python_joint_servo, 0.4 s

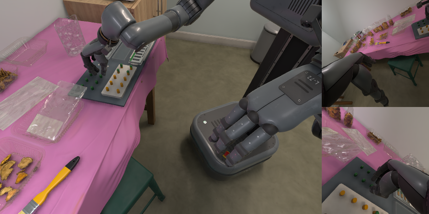R joints 36 20 -31 83 0 -90 70, 670 -186 780, 1 -1 -100, 81 -59 1, 13, tips 16 32 124, 25 61 125, 6 61 125, -13 40 67. L joints 10 19 3 144 19 -115 17, 449 274 935, 0 0 -100, -100 0 0, 96, tips 17 13 122, 29 -106 123, 6 -107 125, -18 -107 121. Torso joints 557. Camera 652 367 1206, -24 -58 -78, -93 37 1
right.servo_j([0.621, 0.345, -0.547, 1.443, -0.002, -1.567, 1.223])
right.gripper.move(0.013)
right.move_thumb(0.016, 0.032, 0.124)
right.move_index(0.025, 0.061, 0.125)
right.move_middle(0.006, 0.061, 0.125)
right.move_ring(-0.013, 0.040, 0.067)
left.servo_j([0.181, 0.338, 0.050, 2.510, 0.327, -2.010, 0.300])
left.gripper.move(0.096)
left.move_thumb(0.017, 0.013, 0.122)
left.move_index(0.029, -0.106, 0.123)
left.move_middle(0.006, -0.107, 0.125)
left.move_ring(-0.018, -0.107, 0.121)
torso.move(0.557)

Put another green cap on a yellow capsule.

right.servo_j([0.609, 0.342, -0.554, 1.433, -0.010, -1.548, 1.233])
right.move_thumb(0.016, 0.031, 0.124)
right.move_index(0.024, 0.062, 0.125)
right.move_ring(-0.013, 0.040, 0.066)
